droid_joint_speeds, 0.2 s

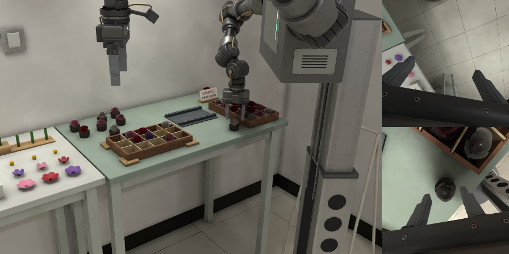R joints 48 69 -113 133 -43 -49 54, 179 -374 61, 0 0 -100, -99 17 0, 55. L joints 129 30 -129 93 -72 32 146, 555 304 453, 0 0 -100, 0 100 0, 110. Torso joints 935. Base. Camera 400 1273 738, -2 -91 -40, -100 2 1

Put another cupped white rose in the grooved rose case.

[-0.13, -0.06, 0.01, -0.15, 0.18, 0.00, -0.16, 0.53, 0.01, 0.01, 0.00, 0.02, 0.00, -0.01, 0.01, 0.00, 0.000, 0.000, 0.000, 0.00]
